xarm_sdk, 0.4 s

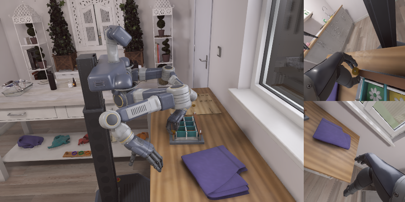R 140 -527 202, 0 0 -100, 96 -27 0, 96, tips 15 -12 123, 21 106 124, 4 106 125, -13 107 122, -28 104 102. L 343 -131 92, -2 -2 -100, 88 48 -3, 31, tips 15 -24 124, 24 -69 125, 6 -70 125, -10 -40 62, -21 -40 56. Base. Camera 113 -1178 755, 10 91 -40, 99 -13 -5
right.set_servo_cartesian([139.8, -526.7, 201.8, 180.0, -0.2, 74.6])
right.set_gripper_position(850)
right.move_thumb(15.0, -12.1, 123.1)
right.move_index(21.1, 105.7, 124.2)
right.move_middle(4.0, 106.3, 125.3)
right.move_ring(-12.5, 106.7, 121.6)
right.move_little(-28.1, 104.4, 102.2)
left.set_servo_cartesian([342.7, -130.9, 92.3, -178.3, 0.2, 118.9])
left.set_gripper_position(272)
left.move_thumb(15.2, -23.8, 124.0)
left.move_index(24.0, -69.4, 125.4)
left.move_middle(6.1, -69.6, 125.2)
left.move_ring(-9.6, -40.2, 61.7)
left.move_little(-21.4, -39.5, 56.2)
base.move(0.0, 0.0, 0.0)

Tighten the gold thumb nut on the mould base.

left.set_servo_cartesian([342.8, -130.7, 93.2, -177.7, 0.5, 160.9])
left.set_gripper_position(278)
left.move_thumb(15.3, -24.2, 124.1)
left.move_index(24.1, -70.4, 125.4)
left.move_middle(6.0, -70.1, 125.1)
left.move_ring(-9.7, -40.2, 65.7)
left.move_little(-21.2, -39.2, 59.4)
base.move(0.0, 0.2, 0.0)
